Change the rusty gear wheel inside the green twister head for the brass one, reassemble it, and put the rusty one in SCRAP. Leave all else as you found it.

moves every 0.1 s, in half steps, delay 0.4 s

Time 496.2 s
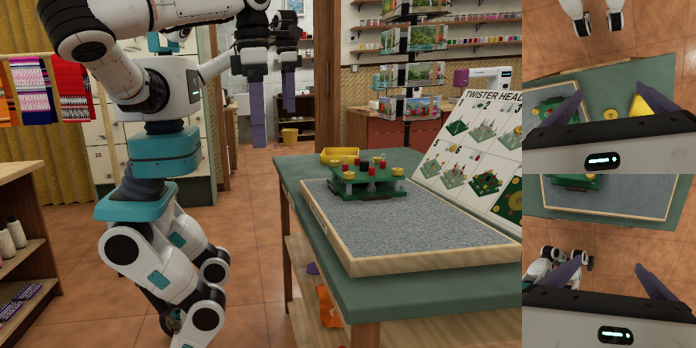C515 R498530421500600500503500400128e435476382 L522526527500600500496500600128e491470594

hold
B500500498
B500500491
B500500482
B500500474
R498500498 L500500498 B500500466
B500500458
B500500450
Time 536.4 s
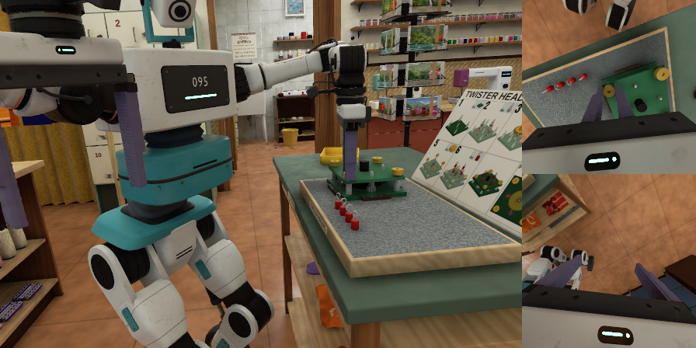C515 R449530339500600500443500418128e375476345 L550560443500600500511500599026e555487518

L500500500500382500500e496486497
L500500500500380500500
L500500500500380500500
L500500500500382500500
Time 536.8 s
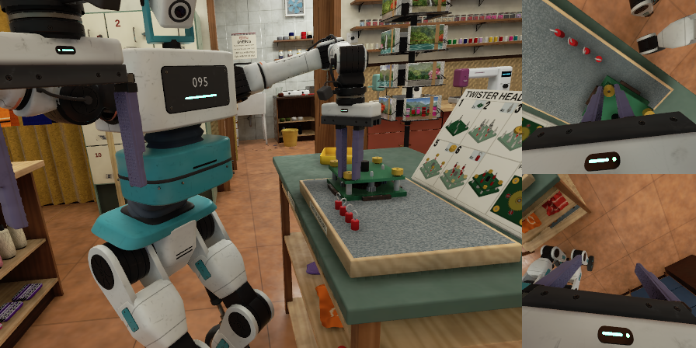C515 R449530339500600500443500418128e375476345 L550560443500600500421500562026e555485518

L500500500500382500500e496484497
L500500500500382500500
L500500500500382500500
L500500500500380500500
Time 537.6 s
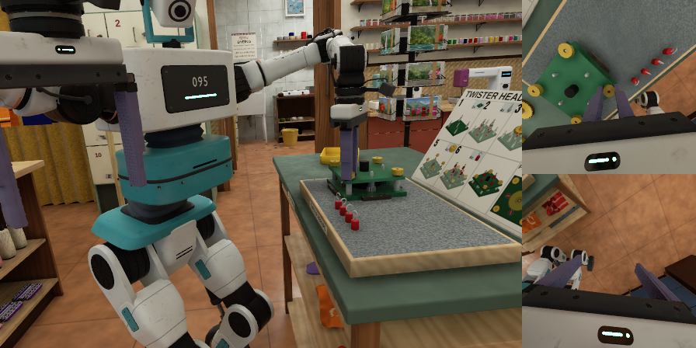C515 R449530339500600500443500418128e375476345 L550560443500600500457500410026e554479517

L500500500500382500500e493480495
L500500500500388500500
L500500500500430500500
L500500500500476500500
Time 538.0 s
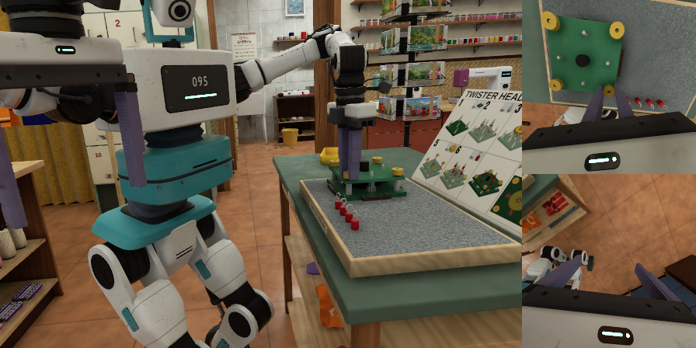C515 R449530339500600500443500418128e375476345 L550560443500600500545500410026e553476517

hold
hold
L500500500500500500516
hold
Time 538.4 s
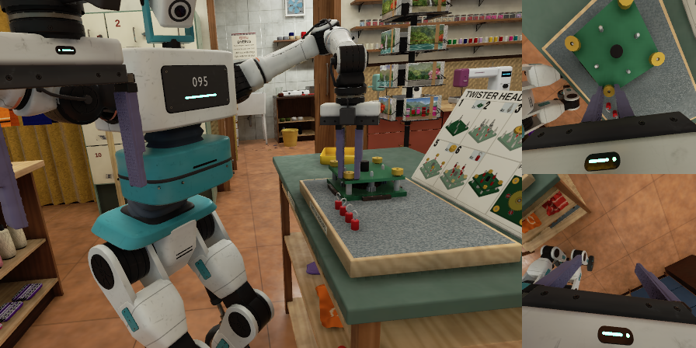C515 R449530339500600500443500418128e375476345 L550560443500600500593500464026e551473516

hold
hold
L500500500500508500500
L500500500500550500500
L500500500500596500500
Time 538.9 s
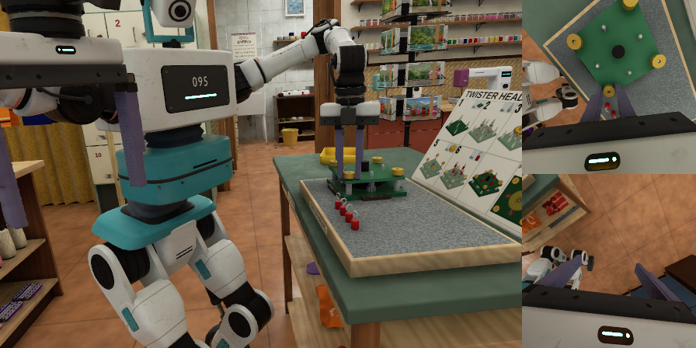C515 R449530339500600500443500418128e375476345 L550560443500600500594500466040e551473516

L500500500500616500500e504512503
L500500500500618500500
L500498500500618500500
L502500500500618500500
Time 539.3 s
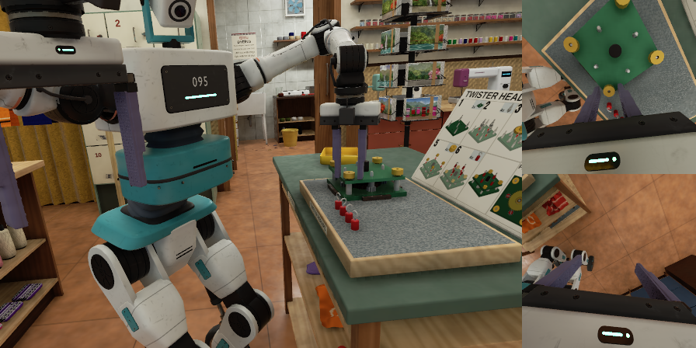C515 R449530339500600500443500418128e375476345 L550560443500600500587500451042e552474516

L502500500500618500500
L500500500500618500500e504510503
L500500500500620500500
L500500500500620500500
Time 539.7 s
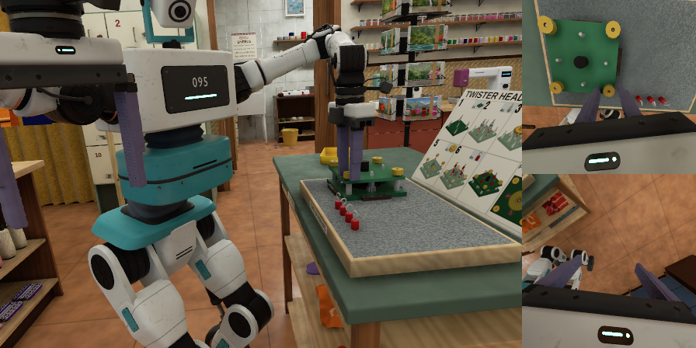C515 R449530339500600500443500418128e375476345 L550559443500600500518500402042e553477517

L500502500500618500500e502510502
L500500500500618500500
L498500500500618500500
L500500500500618500500
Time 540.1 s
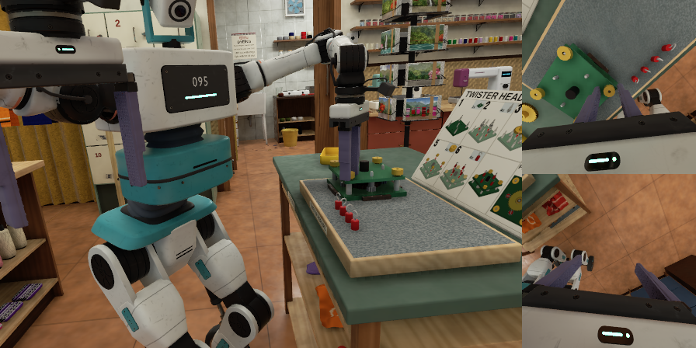C515 R449530339500600500443500418128e375476345 L551559443500600500434500425042e554480517

L500500500500618500500e502506500
L500500500500618502500
L500500500502620500500
L500502500500620500500
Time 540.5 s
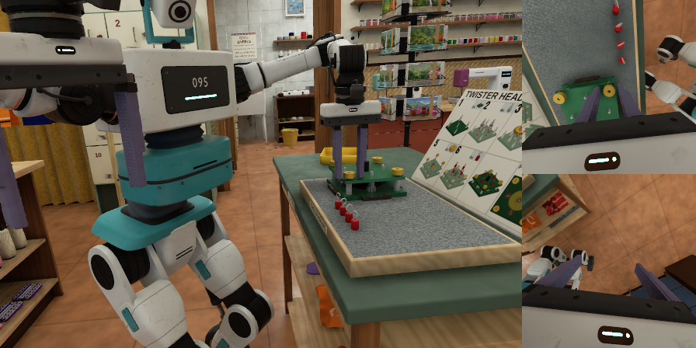C515 R449530339500600500443500418128e375476345 L550560443500600500400500505042e554483518

L500500500500618500500e502508502
L500500500500618500500
L500500500500618500500
L500500500502610500460e501502496
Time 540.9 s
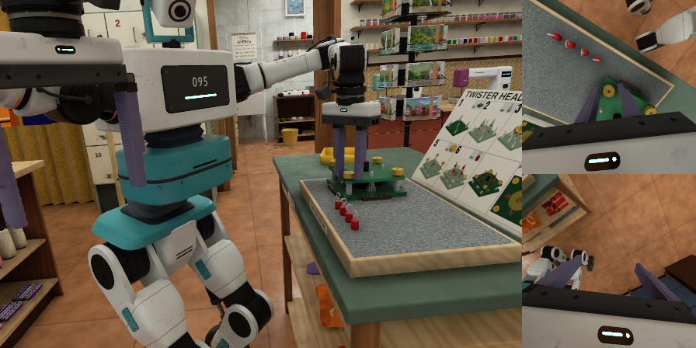C515 R449530339500600500443500418128e375476345 L551560443500600500442500581042e555485518

L500500500502570500460
L500500500500524500460
hold
L500500500500500500460
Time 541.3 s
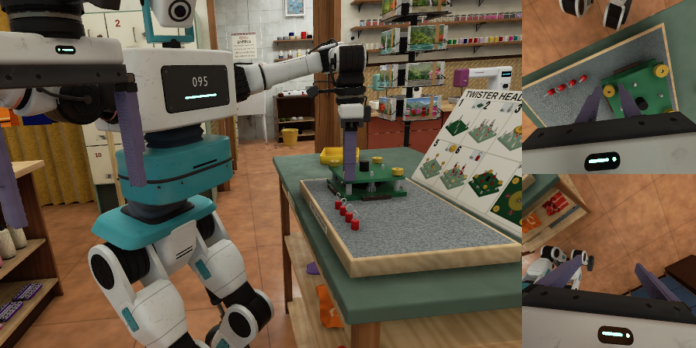C515 R449530339500600500443500418128e375476345 L550560443500600500527500596042e556488518

hold
L500500500500492500500
L500500500500450500500
L500500500500406500500
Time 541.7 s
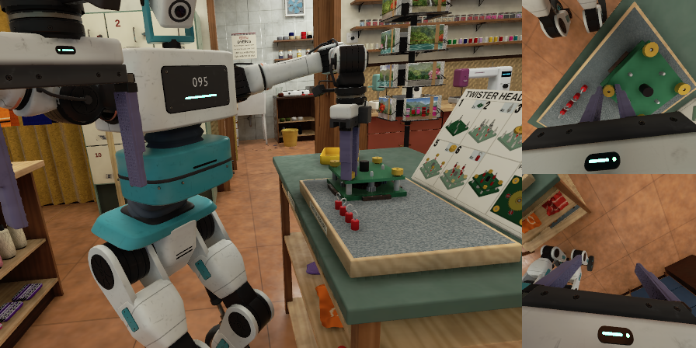C515 R449530339500600500443500418128e375476345 L550560443500600500555500583025e556488518

L500500500500386500500
L500500500500382500500e496484497
L500500500500380500500
L500500500500380500500
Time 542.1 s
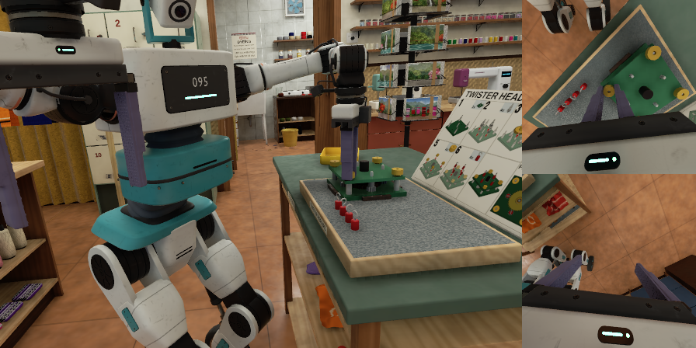C515 R449530339500600500443500418128e375476345 L550560443500600500541500591025e556488518

L500500500500380500500
L500500500500382500500e498490500
L500500500500382500500
L500500500500382500500
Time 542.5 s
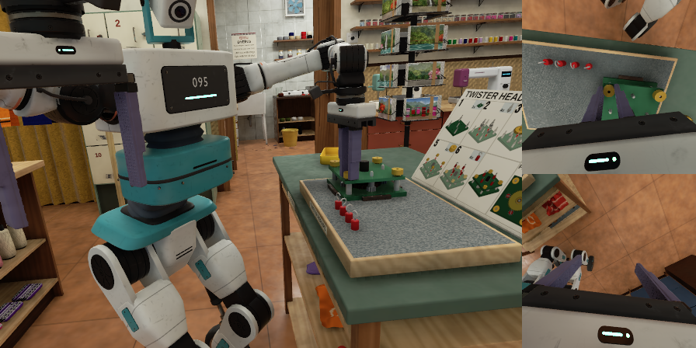C515 R449530339500600500443500418128e375476345 L550560443500600500456500590025e555485518

L500500500500380500500e496486497
L500500500500380500500
L500500500500382500500
L500500500500382500500e495482495
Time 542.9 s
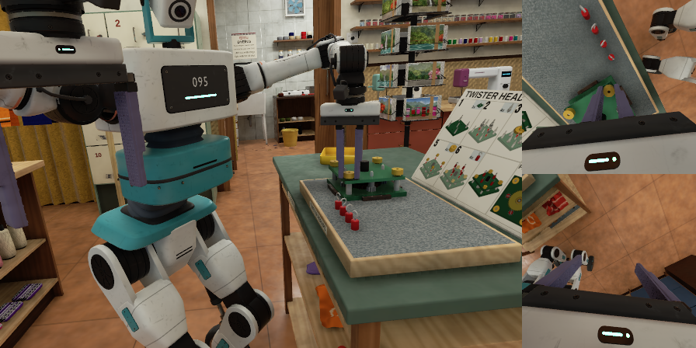C515 R449530339500600500443500418128e375476345 L550560443500600500402500522025e555484518

L500500500500382500500
L500500500500380500500
L500500500500380500500
L500500500500382500500e495484495
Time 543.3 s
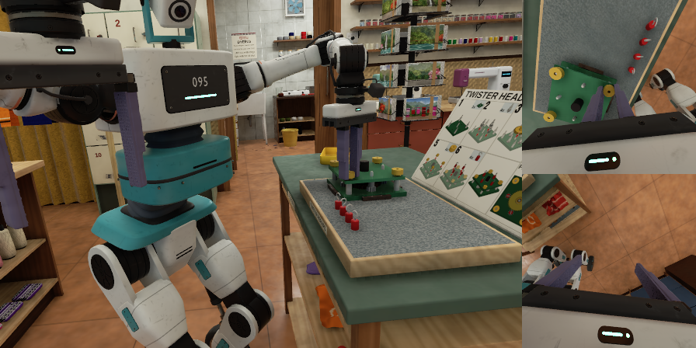C515 R449530339500600500443500418128e375476345 L550560443500600500416500446025e554481518

L500500500500382500500
L500500500500380500500
L500500500500380500500
L500500500500390500500e493480495
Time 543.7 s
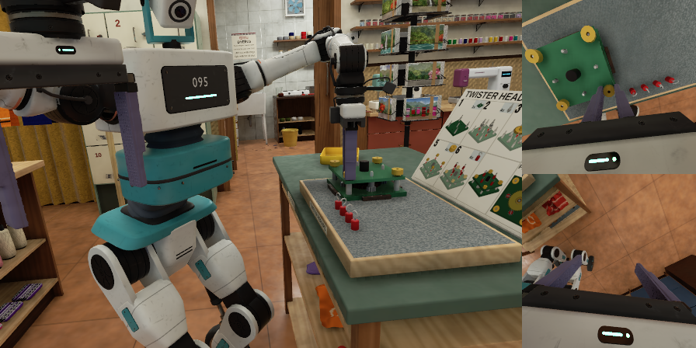C515 R449530339500600500443500418128e375476345 L550560443500600500501500400025e553478517

L500500500500432500500
L500500500500476500500
hold
hold
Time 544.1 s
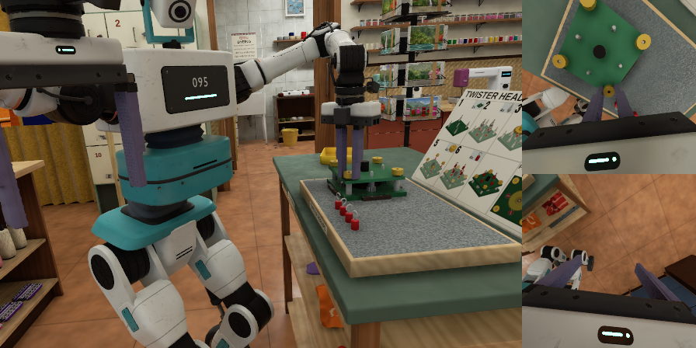C515 R449530339500600500443500418128e375476345 L550560443500600500579500439025e552475516

L500500500500500500517
hold
hold
hold
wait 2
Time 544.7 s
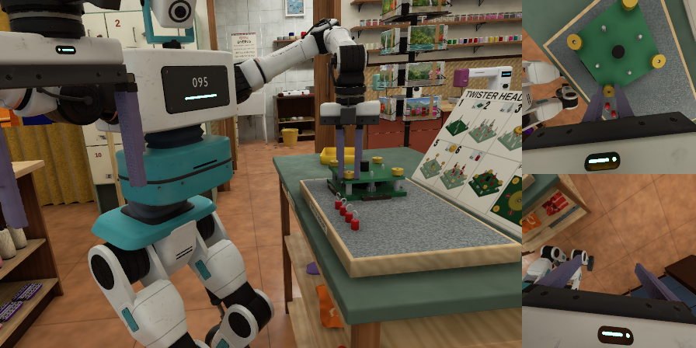C515 R449530339500600500443500418128e375476345 L550560443500600500594500466025e551473516

L500500500500508500500
L500500500500550500500
L500500500500594500500
L500500500500614500500
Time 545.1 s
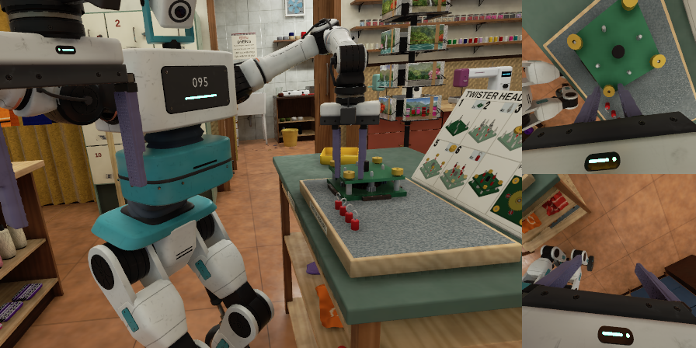C515 R449530339500600500443500418128e375476345 L550560443500600500594500466042e551473516

L500500500500618500500e505514505
L500500500500620500500
L500500500500620500500
L500500500500618500500e504512503
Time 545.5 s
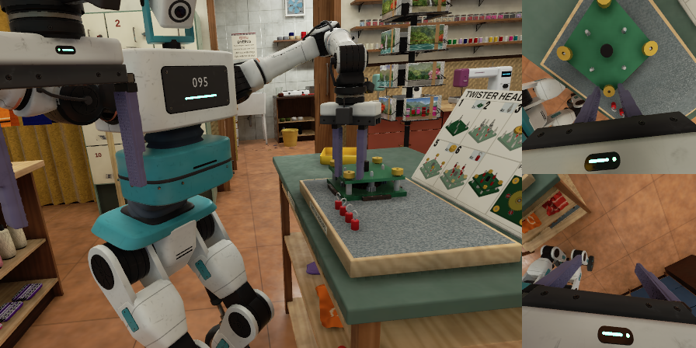C515 R449530339500600500443500418128e375476345 L550559443500600500575500434042e552475516

L502500500500618500500
L500500500500620500500
L500500500500618500500e502508500
L500500500500618500500
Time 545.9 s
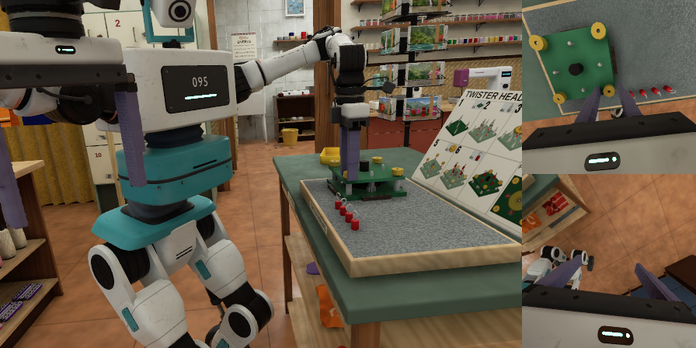C515 R449530339500600500443500418128e375476345 L550559443500600500506500400042e553478517

L500500500500620500500
L500500500500618500500
L500500500500618500500
L500500500502618500500e502506500
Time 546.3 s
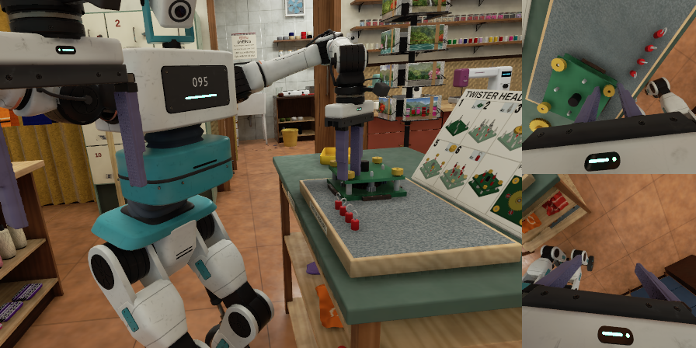C515 R449530339500600500443500418128e375476345 L550559443500600500426500433042e554481517

L500502500502618500500
L500500500500620500500
L500500500500620502500e502508502
L500500500500618502500
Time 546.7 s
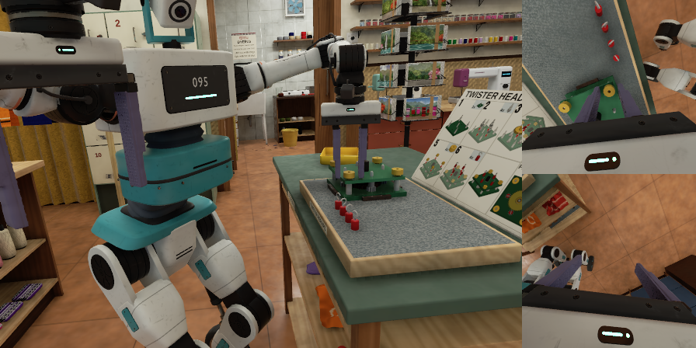C515 R449530339500600500443500418128e375476345 L551559443501600500404501527042e555484518

L500500500500618500500
L500500500500618500500
L500500500500610500460e501502496
L500500500500568500460
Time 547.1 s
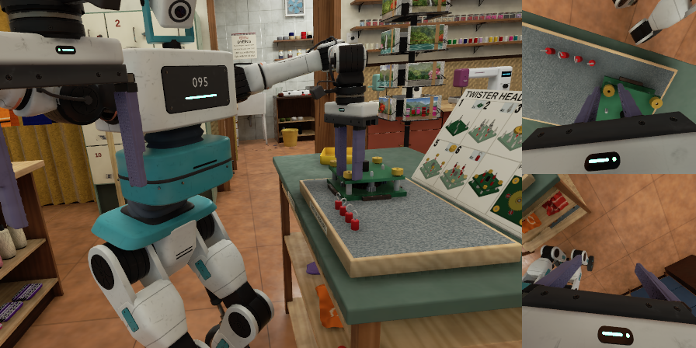C515 R449530339500600500443500418128e375476345 L550559443500600500462500592042e555486518

L500500500500524500460
L500500500
L500500500500500498474
hold
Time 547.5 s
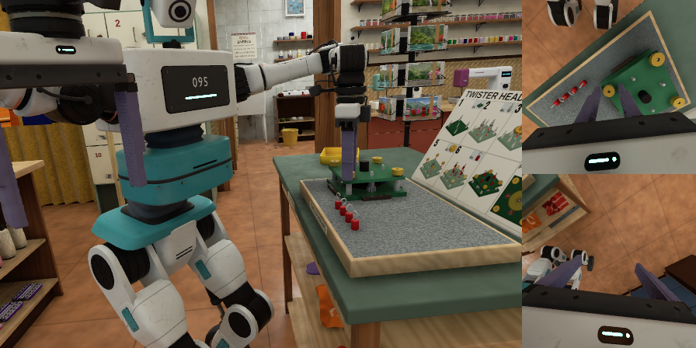C515 R449530339500600500443500418128e375476345 L551559443500600500546500589042e556488518

L500500500500492500500
L500500500500450500500
L500500500500406500500
L500500500500386500500
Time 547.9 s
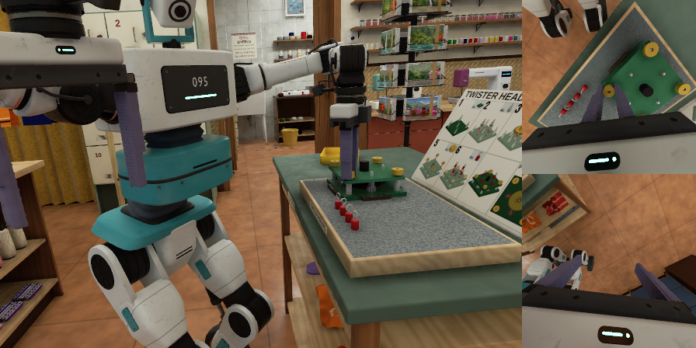C515 R449530339500600500443500418128e375476345 L550559443500600500555500583026e556488518

L500500500500382500500e496484497
L500500500500380500500
L500500500500380500500
L500500500500382500500
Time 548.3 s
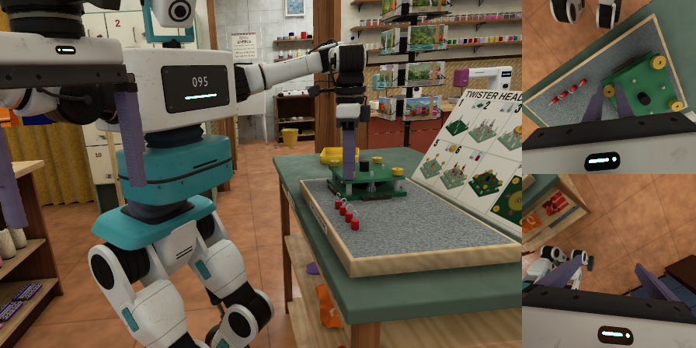C515 R449530339500600500443500418128e375476345 L550559443500600500522500598026e555487518

L500500500500382500500
L500500500500380500500e496484497
L500500500500380500500
L500500500500382500500
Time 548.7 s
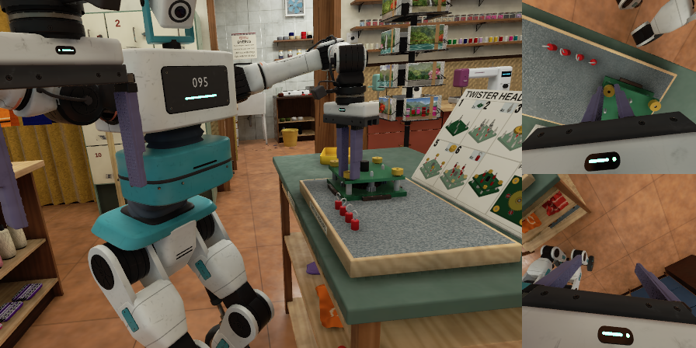C515 R449530339500600500443500418128e375476345 L550559443500600500437500578026e555485518

L500500500500382500500
L500500500500382500500e496484499
L500500500500382500500
L500500500500380500500
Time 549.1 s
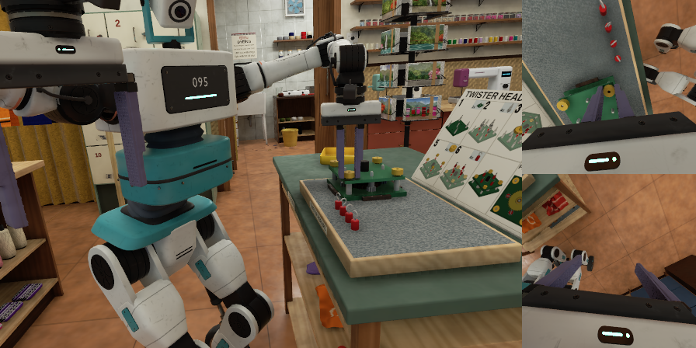C515 R449530339500600500443500418128e375476345 L550559443500600500400500499026e554483518

L500500500500380500500
L500500500500382500500e494482497
L500500500500382500500
L500500500500380500500
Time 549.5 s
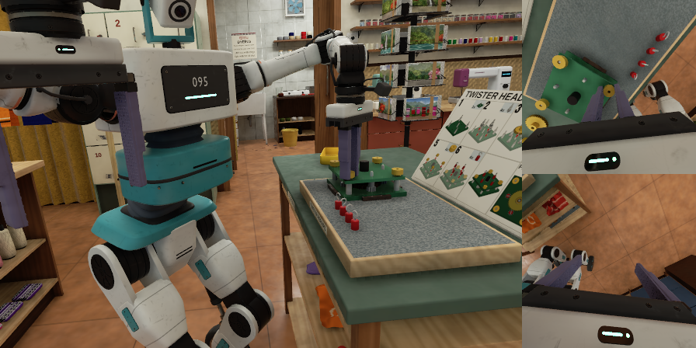C515 R449530339500600500443500418128e375476345 L550559443500600500438500421026e554480517

L500500500500380500500
L500500500500382500500e493480495
L500500500500390500500
L500500500500430500500
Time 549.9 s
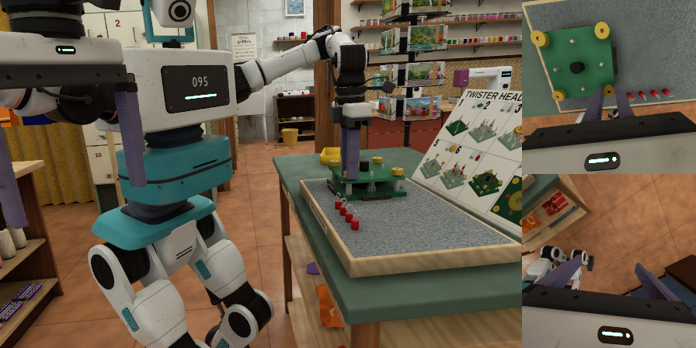C515 R449530339500600500443500418128e375476345 L550559443500600500523500403026e553477517

hold
hold
hold
L500500500500500500516
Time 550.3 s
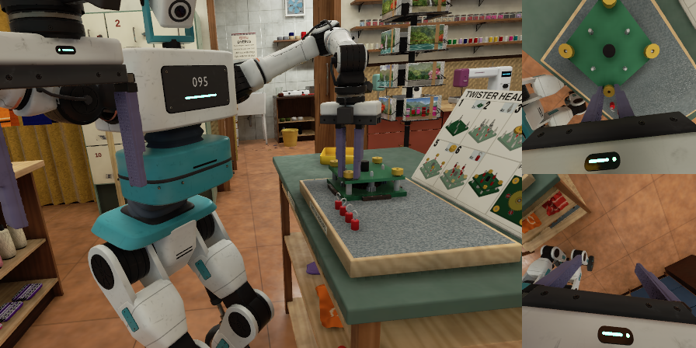C515 R449530339500600500443500418128e375476345 L550559443500600500590500456026e551473516

hold
hold
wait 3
L500500500500526500500
L500500500500574500500
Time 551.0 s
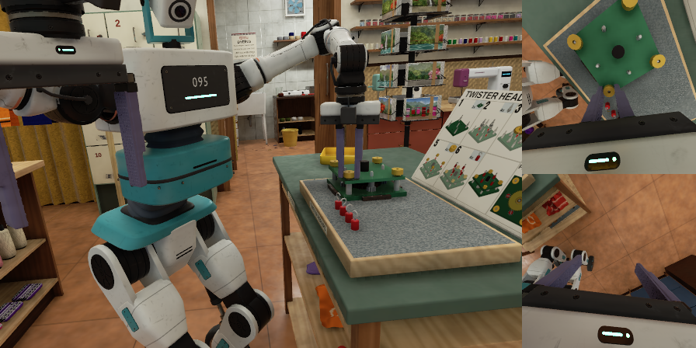C515 R449530339500600500443500418128e375476345 L550559443500600500594500466026e551473516

L500500500500608500500
L500500500500618500500e504512501
L500500500500618500500
L500500500500618498500
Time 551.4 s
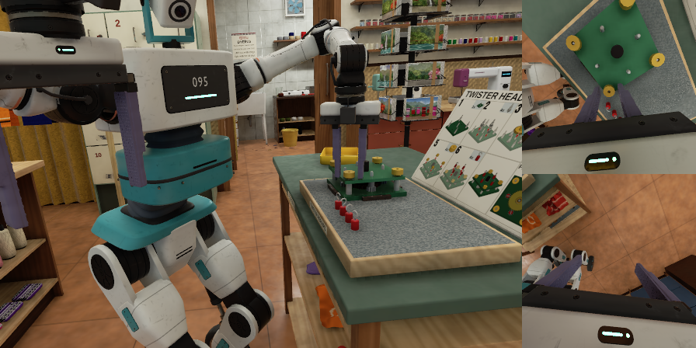C515 R449530339500600500443500418128e375476345 L550559443500600500591500458042e551473516

L500500500500620500500
L500500500500620500500e504512503
L502500500500618500500
L500500500500618500500
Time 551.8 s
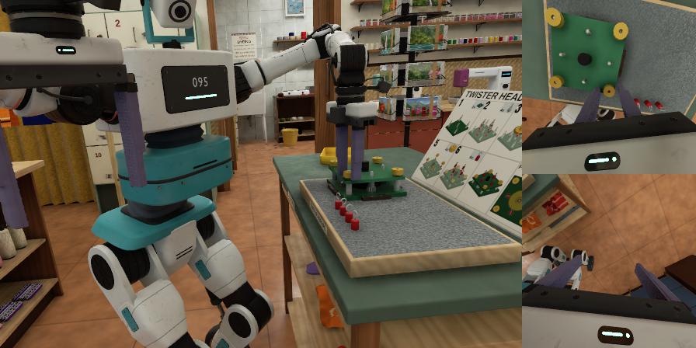C515 R449530339500600500443500418128e375476345 L550559443500600500529500404042e553477517

L500500500500618500500
L500500500500618500500e502508502
L500500500500618500500
L500500500500620502500
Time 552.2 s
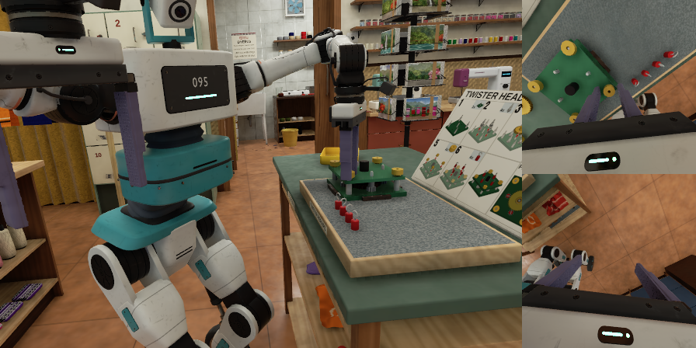C515 R449530339500600500443500418128e375476345 L550559443500600500452500412042e554480517

L500500500500620502500e502508498
L500500500500618500500
L500500500500618500500
L500502500500618500500
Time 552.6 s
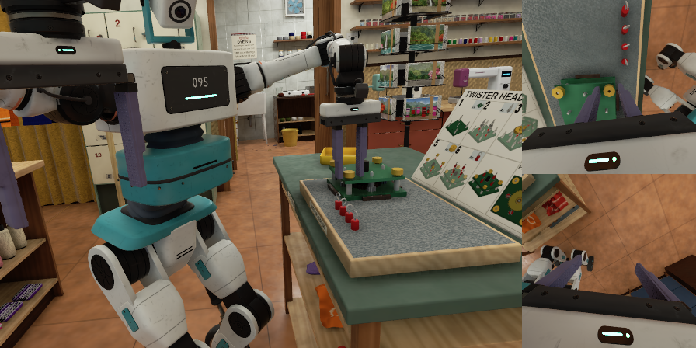C515 R449530339500600500443500418128e375476345 L550559443501600500400501493042e554483518

L500500500500618500500e502510498
L500500500500618500500
L500500500500618500500e500504498
L500500500500620500500
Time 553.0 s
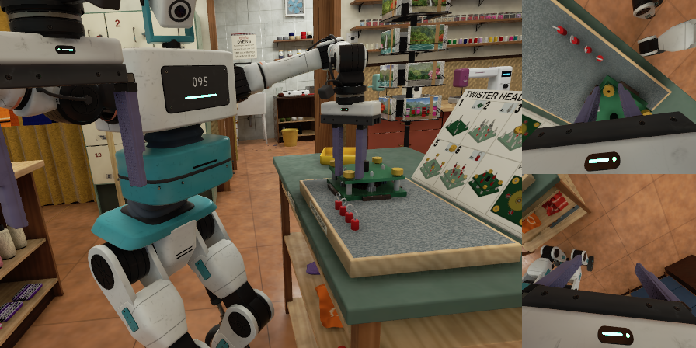C515 R449530339500600500443500418128e375476345 L550559443500600500433500574042e555485518

L500498500500592500460
L500500500502544500460
L500500500502512500460
L500500500500500500500
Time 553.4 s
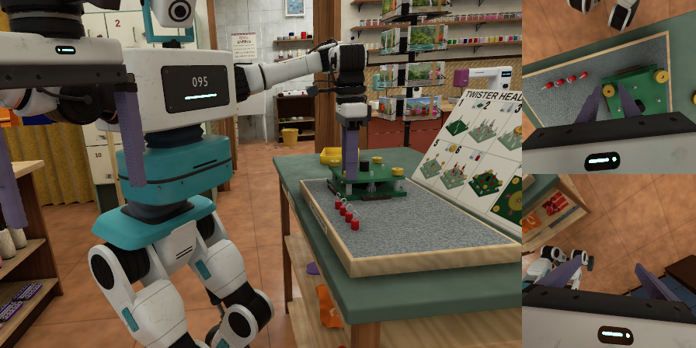C515 R449530339500600500443500418128e375476345 L551559443500600500516500599042e555487518

L500500500
L500500500500500500474
hold
hold
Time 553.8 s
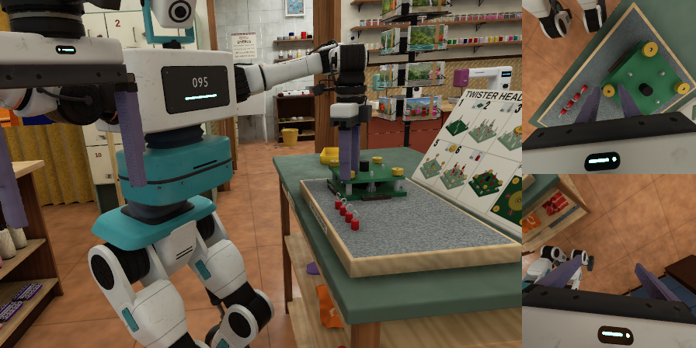C515 R449530339500600500443500418128e375476345 L550559443500600501556500583042e556488518

L500500500500472500500
L500500500500424500500
L500500500500392498500e498486502
L500500500500384498500
L500500500500382500500
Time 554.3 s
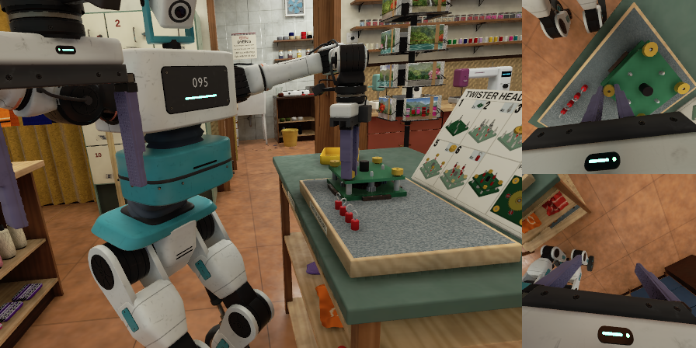C515 R449530339500600500443500418128e375476345 L550559443500600500553500585025e556488518

L500500500500382500500
L500500500500382500500e496484497
L500500500500380500500
L500500500500380500500
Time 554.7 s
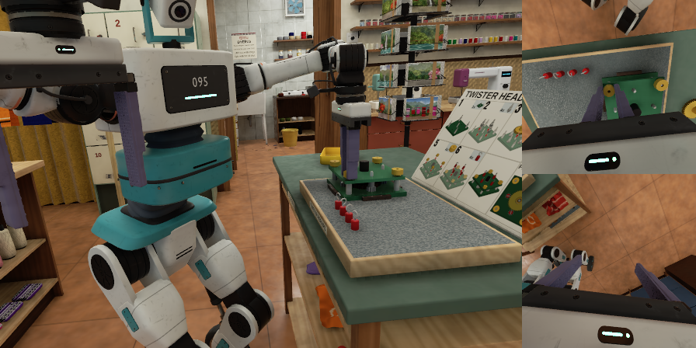C515 R449530339500600500443500418128e375476345 L550559443500600500477500597025e555486518

L500500500500382500500
L500500500500382498500e496484499
L500500500500380498500
L500500500500380498500
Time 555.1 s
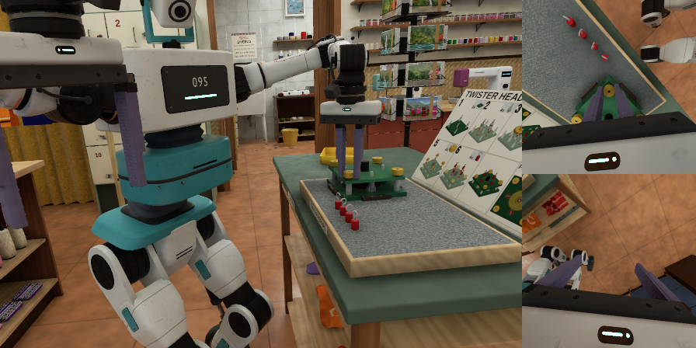C515 R449530339500600500443500418128e375476345 L550559443500600500410500543025e555484518

L500500500500382498500
L500500500500382500500e496486499
L500500500500382500500
L500500500500382498500
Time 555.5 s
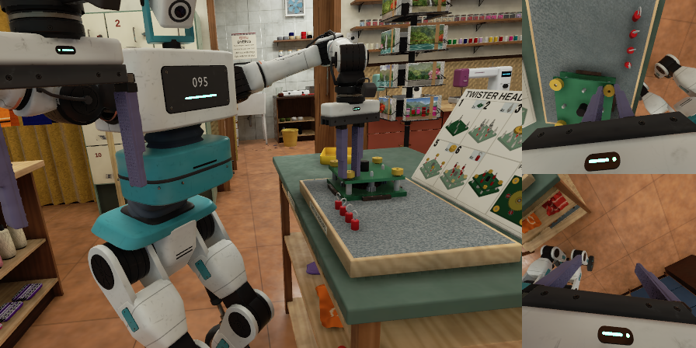C515 R449530339500600500443500418128e375476345 L550559443500600500406500466025e554482518

L500500500500380500500e495482495
L500500500500380500500
L500500500500382500500
L500500500500382500500
